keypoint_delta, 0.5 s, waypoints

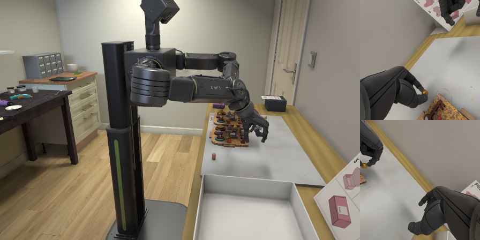R 263 366 792, 0 100 1, 100 0 2, 27, tips 13 12 105, 13 67 105, 6 36 63, -8 34 55, -18 32 50. L 294 407 985, 1 100 -1, -92 1 40, 2, tips 13 -29 104, 13 -49 106, 5 -37 54, -8 -35 48, -18 -35 44. Base. Camera 1314, 0 35 94, 100 0 0

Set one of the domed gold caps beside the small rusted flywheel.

R500500500495500499504500499t500500500i500500500m500500500r500500500l500500500 L396514537502499500494500504t501491497i501509497m500500499r500500499l500500499
